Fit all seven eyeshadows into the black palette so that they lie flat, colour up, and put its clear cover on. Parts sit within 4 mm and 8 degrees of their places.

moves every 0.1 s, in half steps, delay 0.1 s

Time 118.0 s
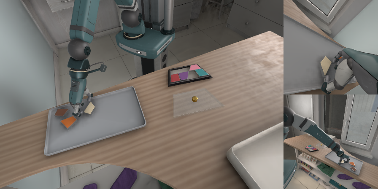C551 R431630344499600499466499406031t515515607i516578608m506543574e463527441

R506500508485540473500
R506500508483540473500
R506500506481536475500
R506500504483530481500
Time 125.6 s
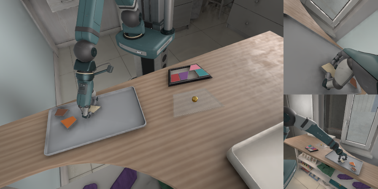C551 R438630340494600501480499402018t516523607i517569608m506543574e465528439

R500500500498506496500m500500497
R498500502497520486500m500500497
R498500502493530478500
R498502502491538474500m500500498
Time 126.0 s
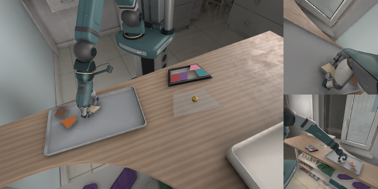C551 R438630340500600499471499404018t516524606i517569608m506544570e465528439

R498502502487540473500
R498502502485540473500
R498502502485536477500
R500502502487528481500
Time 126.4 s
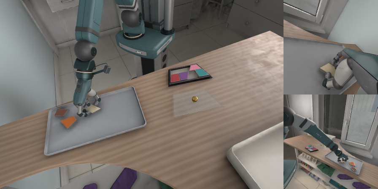C551 R439630340517598488446499416017t516524606i517569608m506544569e464527440

R500502500493518488500
hold
hold
hold
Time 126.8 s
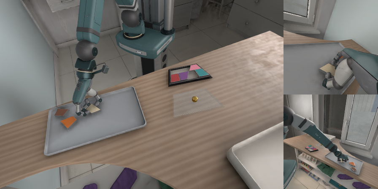C551 R439630340523596481437500423018t516524607i517569608m506544569e464527441

Rt500501500i500498500
Rt499500500i500499500
Rt500498500i500502500
Rt499495501i499505500
hold
Rt500498500m500500501
Rm500500503
Rm500500504
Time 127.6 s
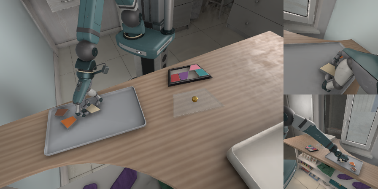C551 R439630340523596482437500422024t516520607i516574608m506544569e464527441

R500498500m500500504
R500496500
R502496500
Rm500500501
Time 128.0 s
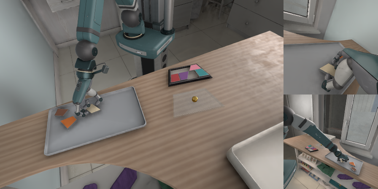C551 R439629340522596482437500422024t516520607i516574608m506543573e464527441

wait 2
Rt501506500i501495500
hold
Ri501495500
Ri500496500
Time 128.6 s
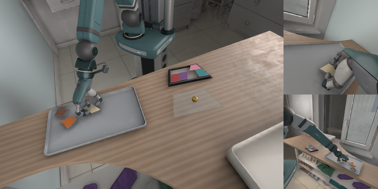C551 R439629340523596482437500422018t517524607i517570608m506543574e465527441

Rt500498499i500498499
Rt499500499i500497499m500500497
R506492502
R516476507498498500500t500503499i500497499m500500497
R535464518498494500500m500500497
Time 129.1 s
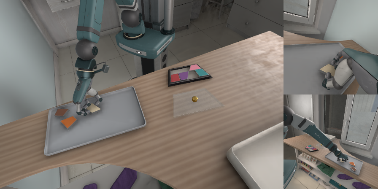C551 R440628340523596481437500422018t517524607i517568608m506543572e465527441

R559458529500490500500i501496499m500500497
R580458540500486500500m500500497
R594460544500484498500m500500497
R600470549500482498500
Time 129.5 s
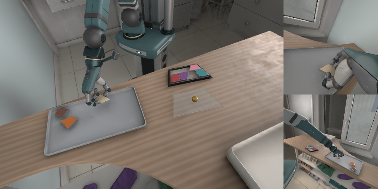C551 R453620347524596482443499418017t517524607i517568608m506544568e470522451

R604482549502480498500
R608490549500478498500
R610496549500478498500
R612500549500476498500
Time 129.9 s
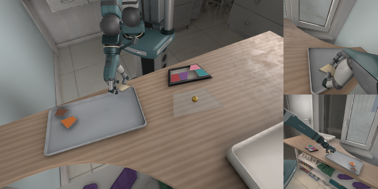C551 R473616357526595486455499411017t517524607i517568608m506544567e475519464

R612502549502476498500
R612500549502474498500
R614500551500474498500
R614500551500472498500
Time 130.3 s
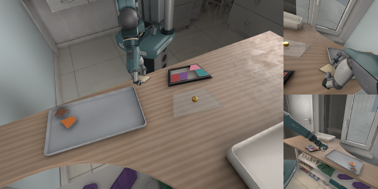C551 R494616367529595491471499404017t517524607i517568608m506544567e477518472

R614500551502472498500
R614502551502470498500
R614506551500470498500
R608514549500472496500
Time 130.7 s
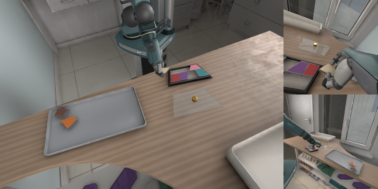C551 R516617378531595497491500400017t517524607i517568608m506544567e477517477

R598524545502476496500
R582532538502478498500
R571532531500482498500
R555528527500486498500
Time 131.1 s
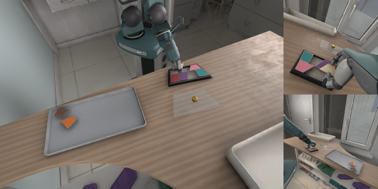C551 R533622386532595503508501400017t517524607i517568608m506544567e479517475

R541522522500490498500
R527514513500494498500
R516506507500496500500
hold
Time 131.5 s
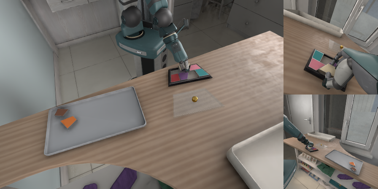C551 R540626390532595505514500401017t517524607i517568608m506544567e481518471

hold
hold
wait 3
R498502502500504498500
R498504502502506496500
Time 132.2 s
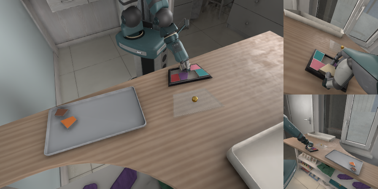C551 R541626390532595505515500401017t517524607i517568608m506544567e482518471

R500506500
R500508500
R500508500
R500506500
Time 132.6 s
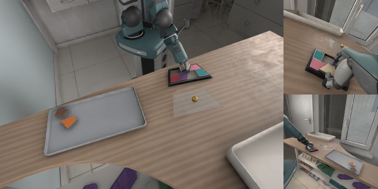C551 R541627390534594505512501401017t517524607i517568608m506544567e482518470

R502506500
R502506500
R502504500
hold
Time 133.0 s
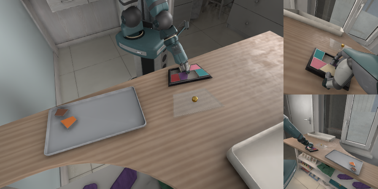C551 R541628390534594505513501401017t517524607i517568608m506544567e483518469

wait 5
Rt500501500i500498499
Rt499500500i500499500
Rt500498500i500502500
Rt500496500i500505500
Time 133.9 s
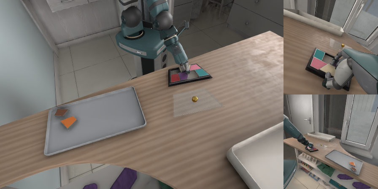C551 R541628390534594505513501401017t517524607i517568608m506544567e483518469

Rm500500501
Rt500498500i499503500m500500504
Rm500500505
hold
